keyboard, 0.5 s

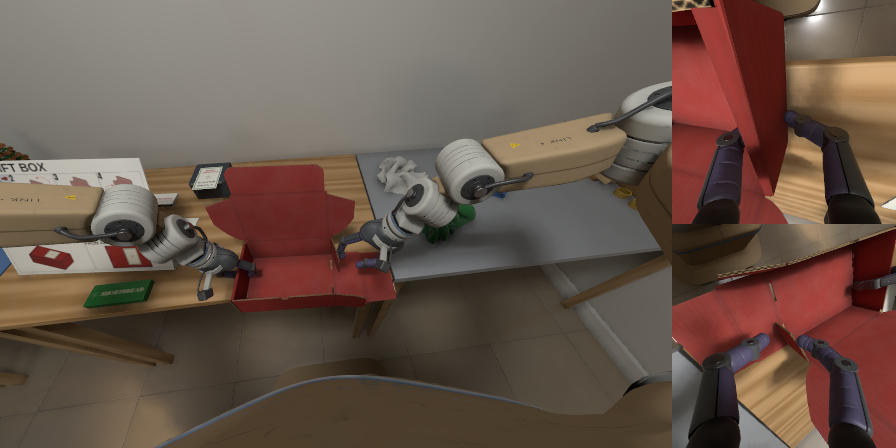R 38 470 274, -50 87 6, -83 -49 25, 31, tips 0 -25 146, 0 23 147. L -242 548 271, 22 96 18, -97 23 -7, 6, tips 0 8 145, 0 -15 146. Base. Head -7 51. Camera 1372, 0 78 63, 100 0 0

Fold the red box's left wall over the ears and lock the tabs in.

R> a25 f3 w12 i24 q20 l19 x5 thumb 0 2 1 index 0 3 1 L> a1 x6
